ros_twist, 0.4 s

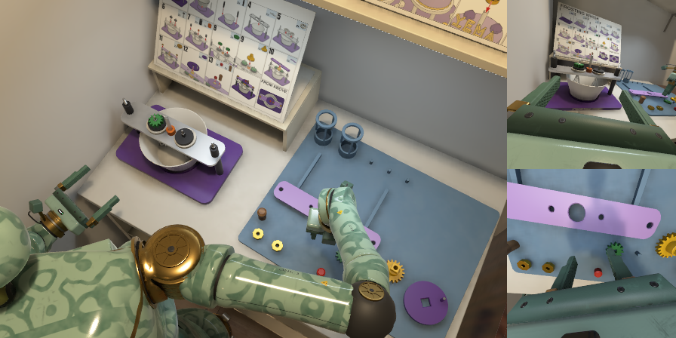R 115 -571 895, 0 0 -100, -48 -88 0, 56. L 390 -64 979, 48 -88 4, -88 -48 -1, 110. Base. Camera -190 -333 2025, 43 -9 -90, -29 -96 -4

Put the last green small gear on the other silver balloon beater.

right_twist: {linear: {x: -0.097, y: -0.077, z: -0.052}, angular: {x: -0.01, y: -0.01, z: -0.05}}
right_gripper: {position: 0.056}
left_twist: {linear: {x: -0.001, y: 0.000, z: 0.000}, angular: {x: 0.00, y: 0.00, z: 0.00}}
left_gripper: {position: 0.110}
cmd_vel: {linear: {x: 0.000, y: 0.000}, angular: {z: 0.000}}
